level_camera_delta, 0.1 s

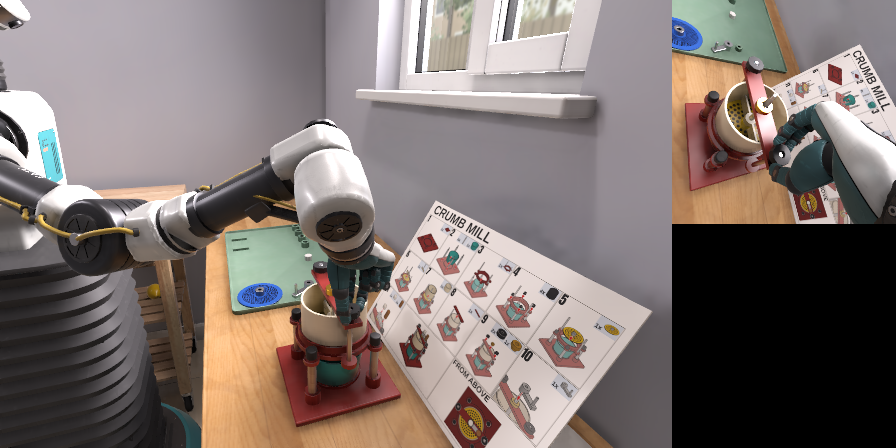R 22 298 438, 0 100 0, 36 0 93, 21, tips 15 28 124, 24 64 126, 6 65 125, -10 43 56, -22 42 51. Base. Camera 490, 0 36 93, 100 -1 0

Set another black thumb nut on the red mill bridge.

R500501500500520500485t501514496i499493498m500493497r500500500l500500500
